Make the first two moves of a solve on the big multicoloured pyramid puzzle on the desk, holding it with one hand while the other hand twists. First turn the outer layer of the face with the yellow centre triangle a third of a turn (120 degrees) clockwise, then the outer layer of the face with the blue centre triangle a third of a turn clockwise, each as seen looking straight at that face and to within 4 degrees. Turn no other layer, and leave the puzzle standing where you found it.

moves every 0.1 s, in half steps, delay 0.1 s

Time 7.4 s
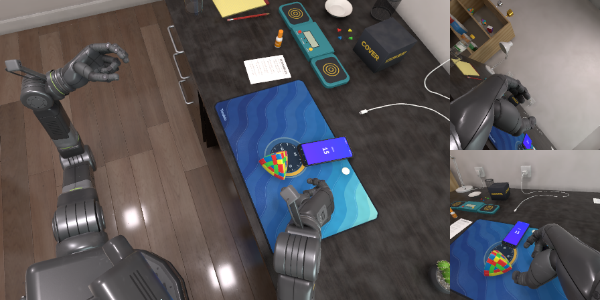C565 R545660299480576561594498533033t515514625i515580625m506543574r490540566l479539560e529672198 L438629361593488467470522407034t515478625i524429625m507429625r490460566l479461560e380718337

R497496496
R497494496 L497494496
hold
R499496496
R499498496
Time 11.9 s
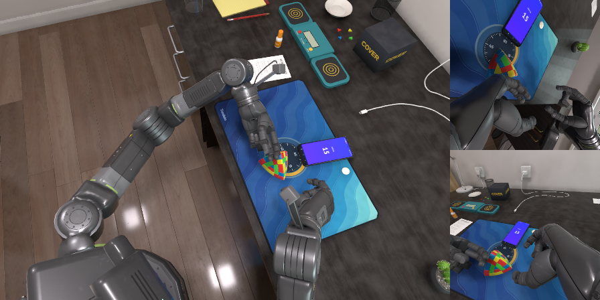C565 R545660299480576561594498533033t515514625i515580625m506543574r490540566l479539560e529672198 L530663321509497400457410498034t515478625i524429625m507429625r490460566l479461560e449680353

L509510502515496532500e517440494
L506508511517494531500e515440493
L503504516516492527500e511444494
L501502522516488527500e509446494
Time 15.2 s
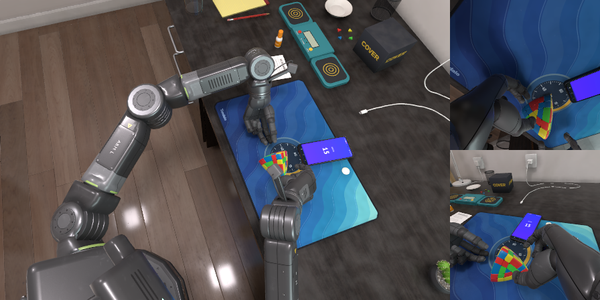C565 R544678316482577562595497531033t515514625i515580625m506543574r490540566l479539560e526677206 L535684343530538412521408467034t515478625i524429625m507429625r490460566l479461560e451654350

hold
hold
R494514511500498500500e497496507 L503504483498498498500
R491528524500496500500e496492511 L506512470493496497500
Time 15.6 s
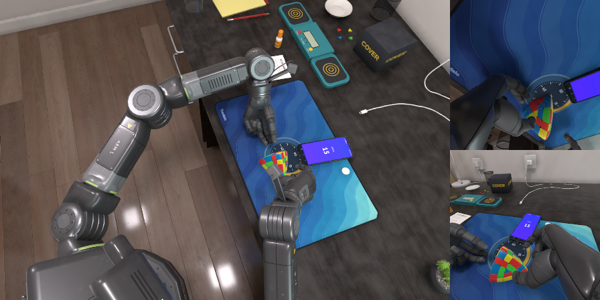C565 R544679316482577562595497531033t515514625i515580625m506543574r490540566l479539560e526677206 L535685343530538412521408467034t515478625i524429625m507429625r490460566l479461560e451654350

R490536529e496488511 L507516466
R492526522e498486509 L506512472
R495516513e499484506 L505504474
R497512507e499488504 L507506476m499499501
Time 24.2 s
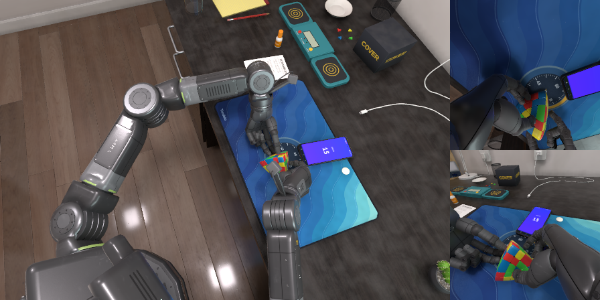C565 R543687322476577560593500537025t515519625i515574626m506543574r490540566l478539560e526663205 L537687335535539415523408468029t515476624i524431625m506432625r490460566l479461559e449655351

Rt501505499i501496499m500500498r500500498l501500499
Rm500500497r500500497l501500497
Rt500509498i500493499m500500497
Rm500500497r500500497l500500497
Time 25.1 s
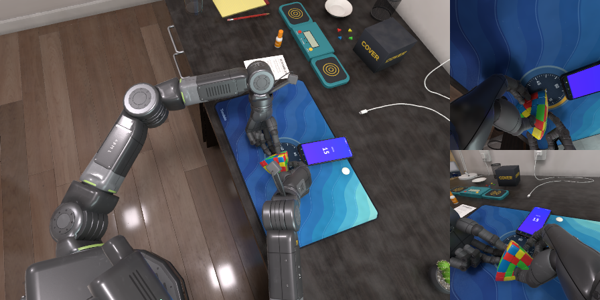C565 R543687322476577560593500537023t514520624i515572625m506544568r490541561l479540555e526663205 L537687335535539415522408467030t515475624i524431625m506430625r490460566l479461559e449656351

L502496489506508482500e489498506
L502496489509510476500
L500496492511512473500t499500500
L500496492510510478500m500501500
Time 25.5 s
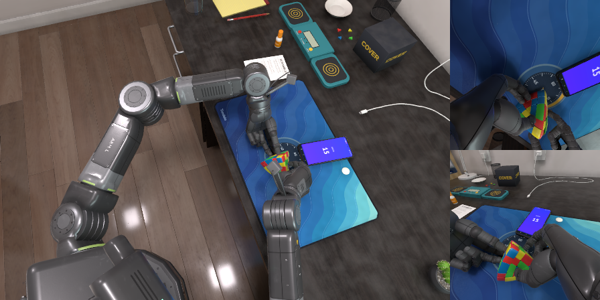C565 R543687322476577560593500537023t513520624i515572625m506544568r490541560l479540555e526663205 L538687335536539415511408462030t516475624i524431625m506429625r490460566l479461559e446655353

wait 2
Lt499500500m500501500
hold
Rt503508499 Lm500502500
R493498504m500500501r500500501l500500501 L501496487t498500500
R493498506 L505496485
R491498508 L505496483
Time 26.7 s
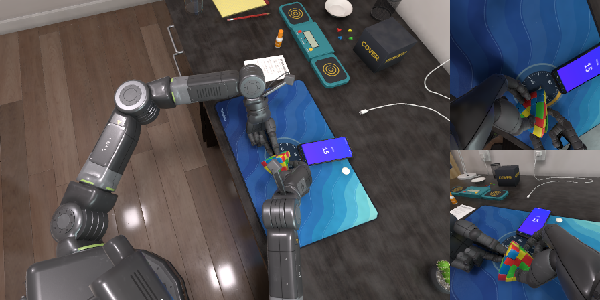C565 R543687322477577559593500537024t512520624i514573625m506543570r490541562l479540556e526663205 L538687335536539416503409459030t515475624i524431625m506429625r490460566l479461559e443656354

Lm500504500
hold
R489498506502498502500 L503494483502502500500i499501500
R491496506505498503500 L504490481504502501500m501505500
R491492504507498505500 L504486481506504499500
R490490502509498504500t507508499m500500501 L504486481509506494500t499501501i500501500m500504500
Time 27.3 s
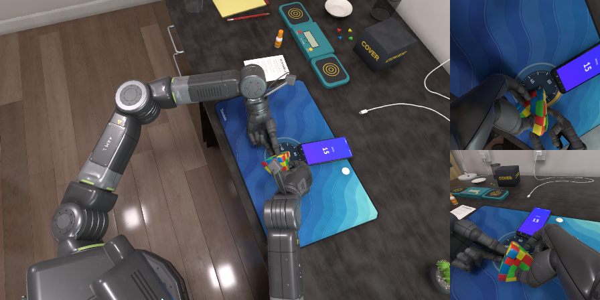C565 R544686322476576561593500537024t512520624i514573625m506543570r490541562l479539556e526664205 L538686334535542416503410457029t515475624i523431625m507430626r490460566l479461559e443655354

R490492502511498504500 L503484483514510487500
R490492502511500504500 L503482483518512480500t500502501
R492494502511500504500 L505482483521516475500t500502500i501501500m500506498
R492494500511498506500 L504482481523518475500i501501500m500507498
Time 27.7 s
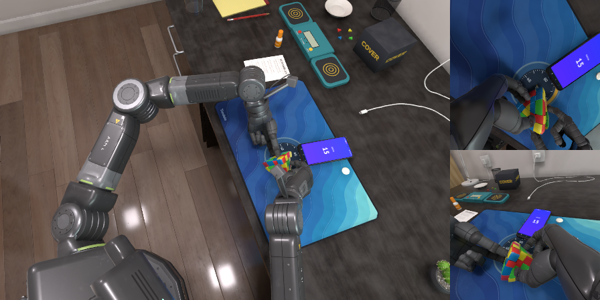C565 R544685321475571565593500536023t514520624i514574625m506543570r490541562l479539556e527665203 L538684333534548419491416447030t514475625i523430626m507429627r490460566l479461559e441654354

R492496500514498507500 L504482481525518474500
R492498500514498507500e504516491 L504484481524518477500t500502500m500508498
R492498502511498506500t503506499 L505486483519514482500
Lm499508497
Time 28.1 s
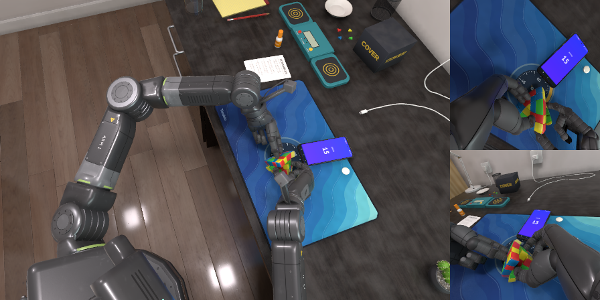C565 R544684321472565570593501536023t515521624i514574625m506543570r490541562l479539556e529668199 L539683332533556424474427436030t514475624i524431626m507429626r490460566l479461559e438654355

Lm499509497
Lt501502500
R489498504 Li501501500m500509497
L501494485502504498500t501501500
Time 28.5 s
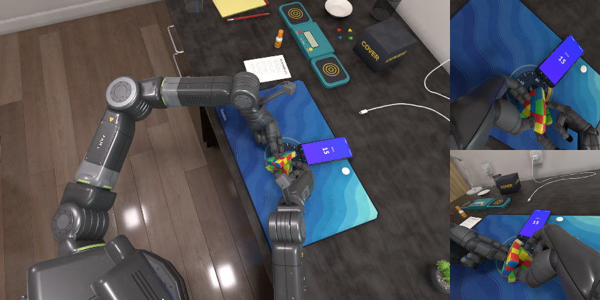C565 R544684321472565571593501537023t515520624i514574625m506543570r490541562l479539556e529668199 L539683332533556424473429435031t514477624i523431625m506430626r490460566l479461559e438654355

R492498502509498504500 L505490483509508494500e507492496
R494498499516498507500 L506484478520514490500t501499500m500509497e507482492
R495498495521498510500 L507482476526518488500e509482494
R495494495521498510500 L505482474528520486500i500502499m500501499
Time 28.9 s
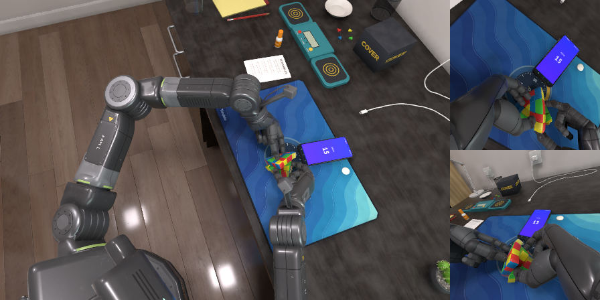C565 R544683320469558575593501537022t516521624i515572625m506543570r490541562l479539556e530671197 L540680330531563429465438430026t515475624i524430626m506438623r490460566l479461559e438651355

R499500494518500508500t501506500 L504494481528520486500m500494502
R499498496514500507500t500505500 L503494483527524482500m500493502
R497498496509500504500 L501496487524526479500i499502500
R498498498507498503500t501507499 L500500490519528475500t498500501
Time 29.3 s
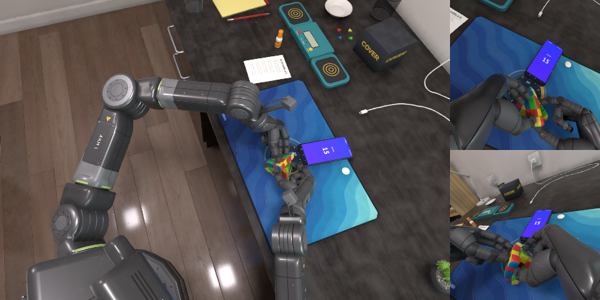C565 R544683319467549580593502537022t515521624i515571625m506543570r490541562l479539556e530676194 L540679328529571435448455427030t517476624i524429625m506431625r490460566l479461559e436651355

L500502492517530474500t497500500
R498498500502500502500 L498504492517530474500
L498506492517530472500t495499500i500504499
L496508493515528472500
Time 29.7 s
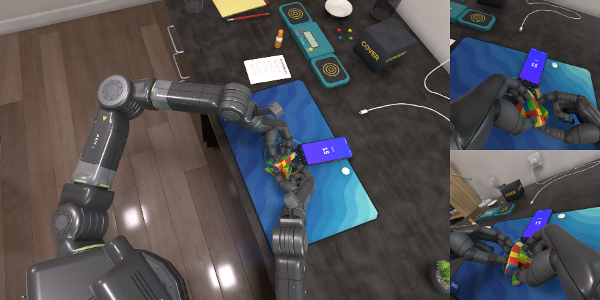C565 R544683319466548581593502538021t515521624i515571625m506543570r490541562l479539556e530677193 L540679328529572437429473435030t518475624i524431625m506431625r490460566l479461559e432655357

L497510495515528472500t494500500
R496498503498500498500i500494499 L497508495513528473500i500499500
L497508495512530471500
R495496503495500497500 L497508496508530470500
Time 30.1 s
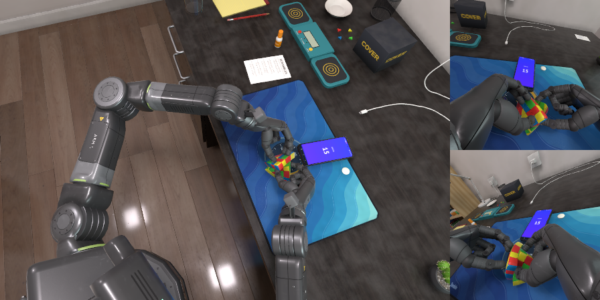C565 R544684319466548581593502538019t514523624i515571625m506543570r490541562l479539556e530677194 L540679329531572437416490447029t513475624i524431625m506431625r490460566l479461559e428659359

R493498504493500495500 L495510497506528468500
R491498506491500496500 L493510497504526469500e478526505
R489500506489500496500 L494510499504524469500t501500500i500501501
R488500509489498494500 L494512499502524469500
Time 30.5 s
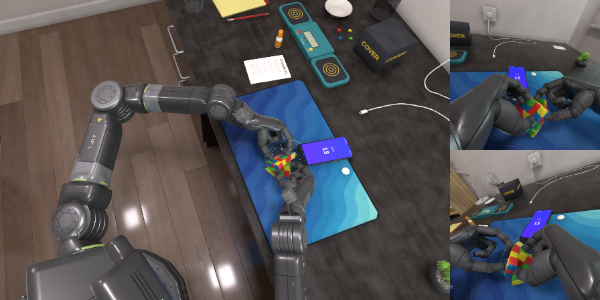C565 R544683320468554578593502537019t515523624i515571625m506543570r490541562l479539556e530673195 L539681329535567434408512464030t513475624i523430625m506431625r490460566l479461559e422665360

R488502511487498495500 L493514504500524469500
R486502511487498495500 L493514504499524467500t501500500
R484502512484498493500 L492514502499522467500i500505499
R482502512484498493500 L492514502501522465500
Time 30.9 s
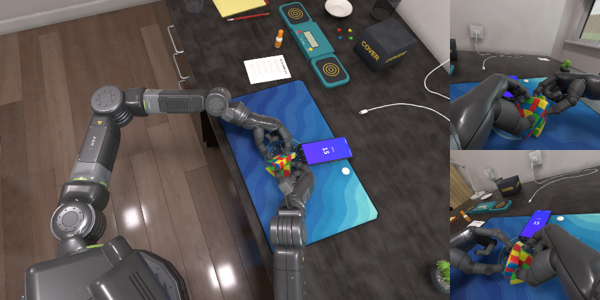C565 R544684320470562573593501537019t516524624i514572625m506543570r490541562l479539556e529670198 L538682331538559429408532477030t515475624i524428626m506431625r490460566l479461559e420673360

R482504514486498493500 L495512503501520467500t501501500i500506499
R482504514489498494500 L494512501500518469500
R484506512489498494500t500503500i502492499 L496512501500516471500i500505499e513558493
R484506510489498496500e492486522 L496512499501514473500e514560491
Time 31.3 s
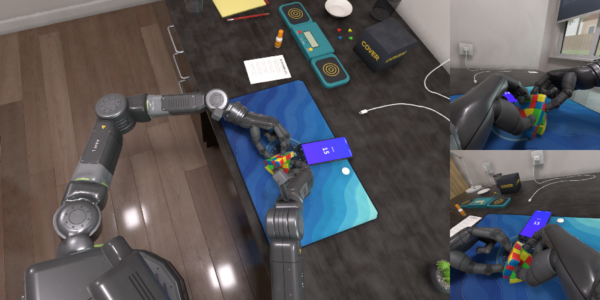C565 R543684322473569568593500537019t516524624i514572625m506543570r490541562l479539556e528666202 L537684332541550424415551487028t516475624i524432625m506431625r490460566l479461559e420682360

Lt498501501e514546491
R487506507 L499504494500504492500
Lt497502501
Lt496502500
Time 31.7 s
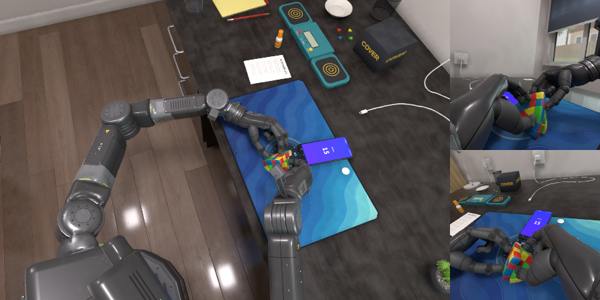C565 R542684322474571566593500537019t515524624i515572625m506543571r490541562l479539556e527664203 L536684333543547423419558490029t516476625i524434625m506431625r490460566l479461559e421688359

Li500499500
R490506502 Lt500499500
L500502490t501499500i500498501
Lm501500501
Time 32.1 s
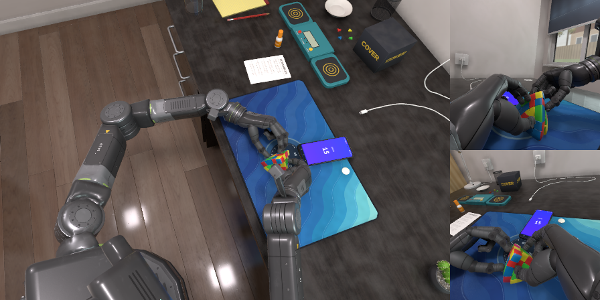C565 R542684322474571566593500537019t515523624i515572625m506543571r490541562l479539556e527664203 L537684333543547423419558490029t514477625i524434625m506431625r490460566l479461559e421688359

Lt501499499i500497501
hold
Li500497501
Lm500499501
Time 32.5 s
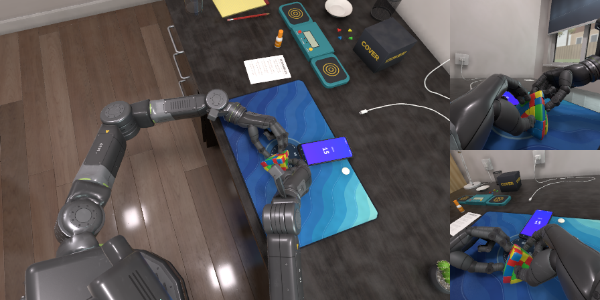C565 R542684322474571566593500537019t515523624i515572625m506543571r490541562l479539556e527664203 L537685333543547423419558490028t515475624i523433625m507431625r490460566l479461559e421688359

Li501496501
hold
L502502489
R492504502i500495500 L500500492
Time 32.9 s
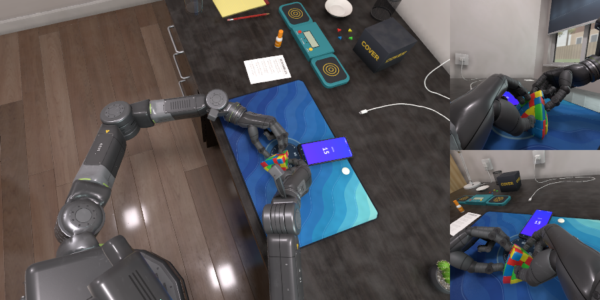C565 R542684322474571566593500537019t516523624i515572625m506543571r490541562l479539556e527664203 L537685333543547423419558490029t515476624i524431626m507431625r490460566l479461559e421688359

R496498499t500501500i500499500 L497496496
R499492494t500499500i500501500 L495492503m500499501
R500490492t500498500 L492486510i500498500
R500488490t500497500i500502500 L489484515499498506500i500500499e498498500
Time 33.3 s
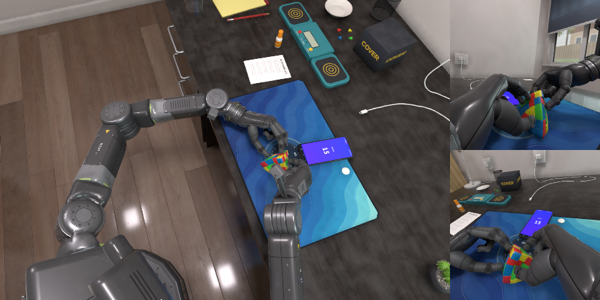C565 R542684322474571565593500537020t516523624i515573625m506543571r490541562l479539556e527664203 L536684334543547423419557490031t515475624i524429626m507430626r490460566l479461559e421688359

R501486487t500493500i500506500m500500501r500500501l500500501 L490486512487484527500i500502499m500500499
R503488487t500493500m500500502r500500502l500500502 L495496505473472549500m500501499
R507492484498498500500m500500503r500500502 L498496502466462560500
R507496484r500500502l500500502 L498498500466462562500
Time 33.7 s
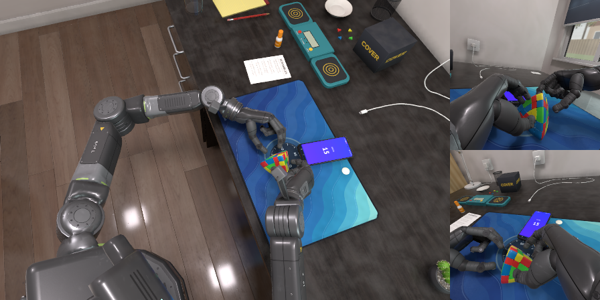C565 R543681320474571565593500537030t515516624i515578625m506543572r490541564l478539558e528663201 L535683336542547422411538475030t515475624i524431625m507431625r490460566l479461559e418684360

R507498484498498498500r500500502 L498498500466462562500
R505500487500498498500m500500501 L500498500465462565500
R505504487500496498500 L500498502463458569500
R507506486498496500500 L501498504462454573500
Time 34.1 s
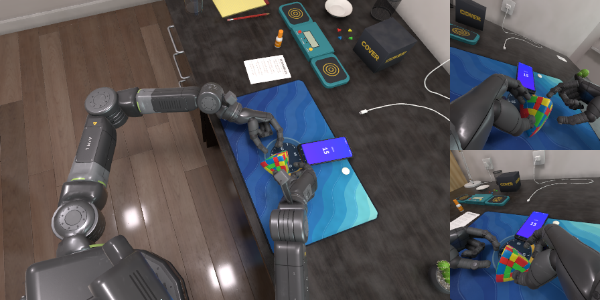C565 R544681318473572564592500539031t515515624i515579625m506543574r490541566l478539559e528663199 L535683337541547422414491449030t515475624i524431625m507431625r490460566l479461559e415674361

R509508484498496498500 L501500504458448580500e552458495
R509510486498496498500 L501498504453446588500
R505514487498494498500 L500496502450444592500
R504516491498494498500 L500498500450444592500
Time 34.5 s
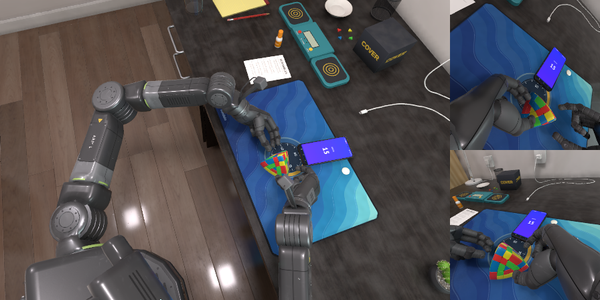C565 R546683315472573562591500542031t515515624i515579625m506543574r490541566l478539559e529664197 L535683338542547423455437437030t515475624i524431625m507431625r490460566l479461559e424666360

R503518495498496498500 L500500500450444592500e602458468
R502516500 L500500498453448588500
R498512500 L500496498464468561500e575470466
R498502498500498500500 L501496496478490529500
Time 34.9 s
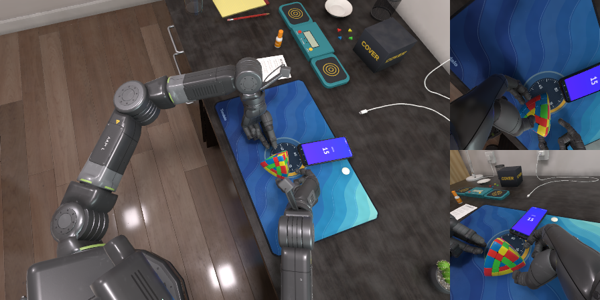C565 R547687315471574560590500544031t515515624i515579625m506543574r490541566l478539559e530667197 L535683339542548423522412457030t515475624i524431625m507431625r490460566l479461559e442658355

L499496496489502504500
R497498496500500500500 L499500496496504499500
hold
R500498498
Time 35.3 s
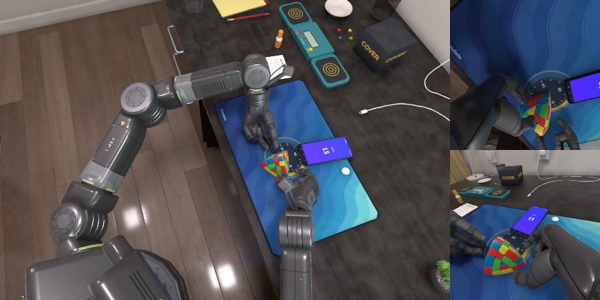C565 R547688315470574560590500544031t515515624i515579625m506543574r490541566l478539559e529667197 L535683339540544420527411464030t515475624i524431625m507431625r490460566l479461559e447656352

hold
hold
R495508505500498500500t500502500i500498500 L501502487
R494518511t500504500i500497500 L506508478500498500500
R491522514t501518498i502484498m500500498r500500498l501500499 L509510476
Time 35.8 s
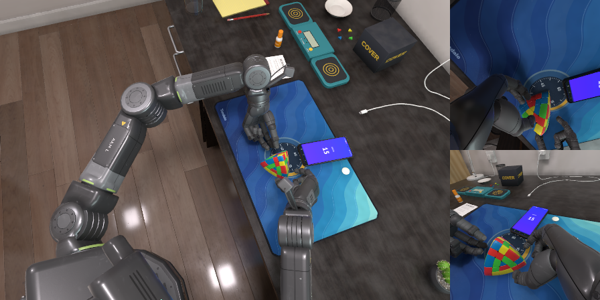C565 R546689316470574560589500545029t515516624i515577625m506543574r490541566l478539559e529668198 L536684337540544420527411464030t515475624i524431625m507431625r490460566l479461559e447657352

R492516512t500503500i500497500m500501500r500499500l501500500 L508508480
R491510508t501513498i501488498m500500499r500500499l501500499 L507504484
R495506505t499493501i499506501m500500501r500500501l500500501 L503502487
R495502505t499493501 L502500489
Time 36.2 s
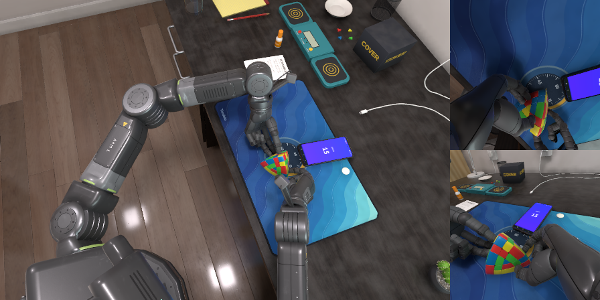C565 R545692318470574560589500545016t515525624i516569624m506543573r490540565l479539559e528669200 L538685334541544420527411464030t515476624i524431625m507431625r490460566l479461559e448657352

R495500505t500491501i499507501 L502502489502502500500t500497500i499501500m500501500
L502500491508506488500t501492499i499503500m500503500r500500498l500500498
Rt500499500 L502498491513514477500t501487497i499505499m500505498r500500497
Rt500502500 L501498494518518470500i500505499m500504499l501500497
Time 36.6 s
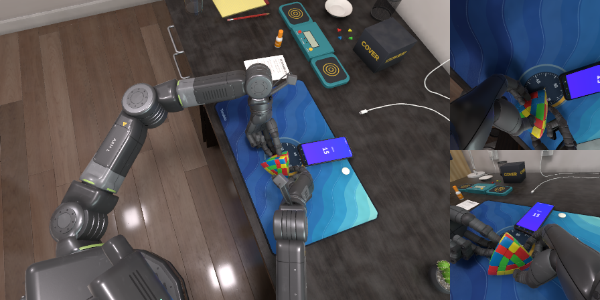C565 R545693319470574560589500545028t515517625i515576625m506543574r490540566l479539560e528669201 L538686334541545420520411460021t516470623i523433625m506435624r490460564l479461558e446658353

R498496498502500500500t500506500i500497500 L499496494518518470500t500496500i500502500m500501500r500500497
Rt501510499i501492499m500500498r500500498l500500498 L499496496512512481500t499510503i501496501m500494502r500500502l500500502
Rm500500497r500500497 L499496496506506491500i500495501
R498498498i501492499m500500497r500500497l501500497 Lt499510502i500495501r499499503l500500502
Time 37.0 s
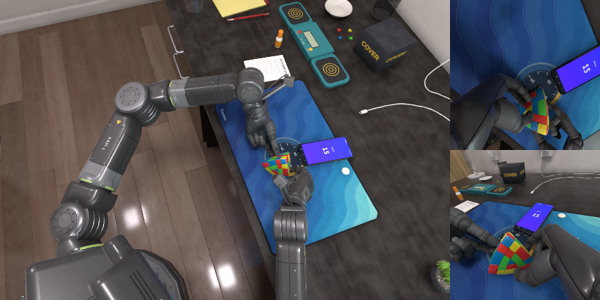C565 R545692319470574560589500545025t514519625i515575625m506544573r490540565l478539559e528670200 L538686333540546421504413451021t515469624i524433625m506434625r491460564l479461558e442659355

R498498498m500500497r500500497 Lt500507501r500500502l500500501
Rm500500497r500501498l500501498 Lm500498501r500500501
Rm500500497r500501498l500501498 Lt499506500
Rm500500497r500501498l500501498 Li501499500
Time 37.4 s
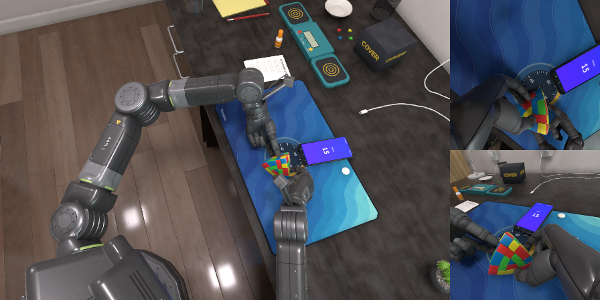C565 R545692319470574560589500545025t514520625i515575625m506544568r490541561l478540555e528670200 L538686333540546421503413451032t515477625i523430626m506431625r490460566l479461559e442659355

Rt502507499i501495499r500501498l500500498
R497498496t502505499i501496499 L499498496t500501500
R500498492502500502500i501497500 L498496498t500499500
R502496491i501495500m500500501l501500501e503498493 L498496502495496503500i500501500
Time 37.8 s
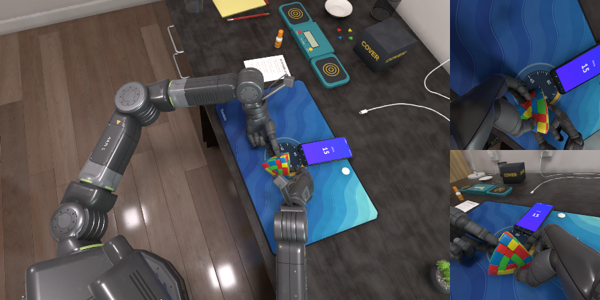C565 R545692319470574560589500545024t515520624i515575625m506544566r490542559l478540554e529670200 L538686333540546421503413451034t515479624i524430626m506430626r490460566l479461559e442659355

R501484496t501507499i501492499l501500500 L497498505484490514500t500498500
R496474503m500501500 L497502505478486523500t500498500m500501500e529498490
R492468510i500496500m500501499r500500499 L496502503476484530500
R490474512t500503500i500499500 L498502498479484527500t501498500
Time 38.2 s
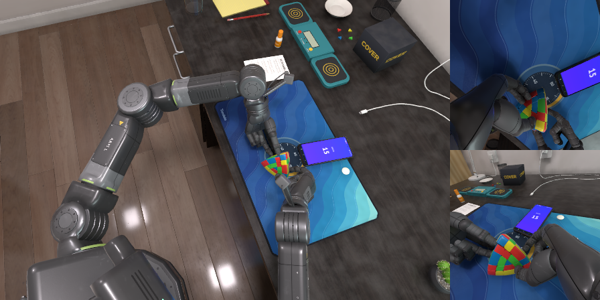C565 R545689319470573561589500545018t515525624i515570625m506544567r490542559l479540554e529667200 L538686335541541419518409463032t514477624i524430626m506431626r490460566l479461559e445659354

R492482512t500501500r500500501 L501502494t501497500
R492492510t501500500i501500500m500499502r500499502l500500501 L502500489
R491496508t501500500i500500501m500499503l500500502 L503500487
Rt502500500r500499502l500499502 L503500487504502497500t501497500m500501500
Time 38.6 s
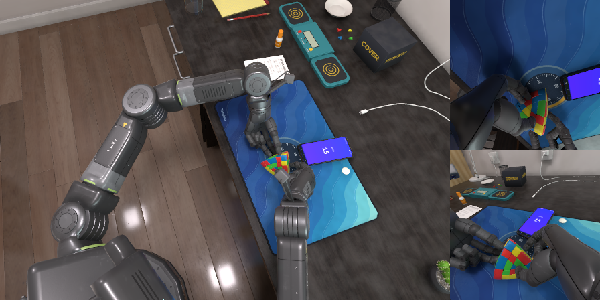C565 R544687321470573561589500545020t514523624i515573625m506544568r490541561l479540555e528666202 L538686334542540418526409469031t514477625i524431626m506430625r490460566l479461559e447659353

Ri500499500m500500502r500500502l500499502 L504500489508506488500m500501500
R495500503m500500502r500500502 L504500491512512479500
Rt502501500m500500502l500500502 L504498491517514474500t502496499
Rm500500502r500500502 L504498489515514476500
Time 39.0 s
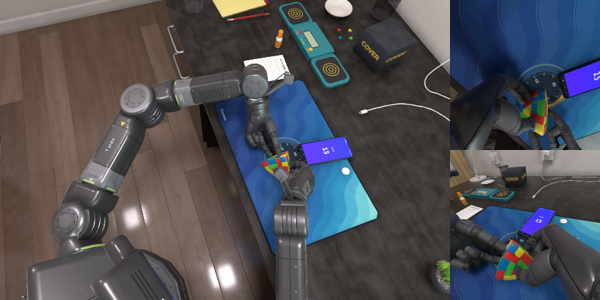C565 R544687321470573561589500545022t514522624i515574626m506543571r490541563l478539557e528666203 L538686334541541418514409461031t515477625i524430626m506431625r490460566l479461559e444660354

L502498489511508483500t501496499
Lt500496499
R496500501m500500501 Li499501500
hold
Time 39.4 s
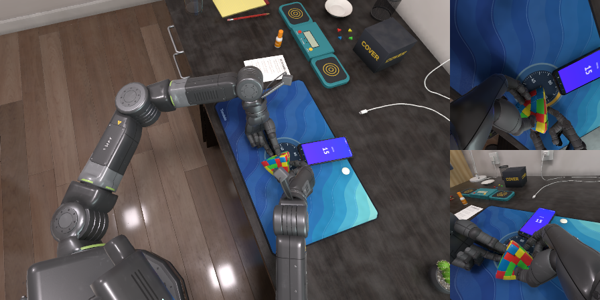C565 R544687321470573561589500545023t514521624i515574626m506543572r490541564l478539558e528666203 L538686334541542419507410457030t516476624i524431626m506431625r490460566l479461559e442660355

Rt501501500i500498500 L502502491t499496500
R498498498498500498500i500499500 L500504498494502499500
R497498495495502497500t500499500i500501500m500500499 L497508507487504499500t499496500
Ri500501500 L496508509485500505500m500499501
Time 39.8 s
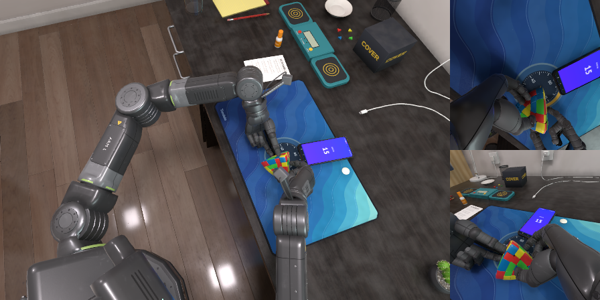C565 R544687321470574560589500545023t514521624i514575626m506543572r490541564l478539558e528666203 L538686334541539418506409459029t516476625i523431626m506432625r490460566l479461559e442661355

R497498496498502498500t500498500i500502500 L495506507487494515500t499496499e517498492
R498496498t500497500i500503500 L498500498488490523500
R498496500t500495500i500504500 L499500494491488526500m500499500
Rm500500502r500500501l500500501 L500500492494492520500t501496499
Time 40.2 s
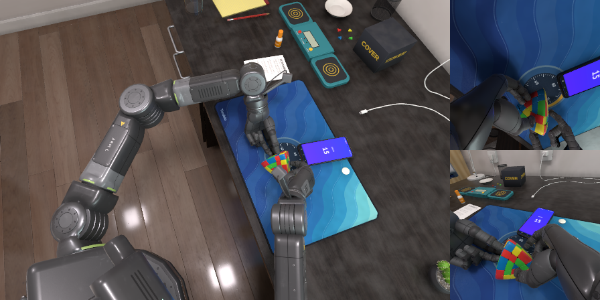C565 R544687321472575559590500544028t514518624i514578626m506543572r490541564l478539558e527665203 L537687335541536416519407469030t514476624i523431626m506431626r490460566l479461559e446660354

Rt501497500 L502502491498496511500
Lt502495499
Ri501500500m500500501r500499501l501500501
Lt503494499
